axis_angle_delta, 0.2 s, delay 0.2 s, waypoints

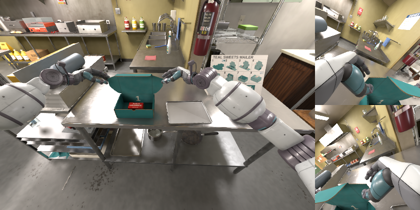R 837 -46 201, 15 87 -47, 99 -17 1, 35, tips 21 30 153, 30 85 155, 6 86 154. L 836 327 195, 16 -87 -47, -98 -18 0, 36, tips 21 -30 154, 30 -86 155, 6 -86 154. Base. Head 0 42. Camera 202 0 550, 74 0 -67, 0 -100 0

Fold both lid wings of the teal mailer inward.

right position: 0.8 3.2 -1.9; rotation: 0.02 -0.04 -1.00 1.3; gripper: 3.5; thumb: 0.0 0.0 0.0; index: 0.0 0.0 0.0
left position: 0.7 -2.8 -1.5; rotation: 0.00 0.00 -1.00 1.0; gripper: 3.6; thumb: 0.0 0.0 0.0; index: 0.0 0.0 0.0; middle: 0.0 0.0 0.0
base: 0.0 0.0 0.0
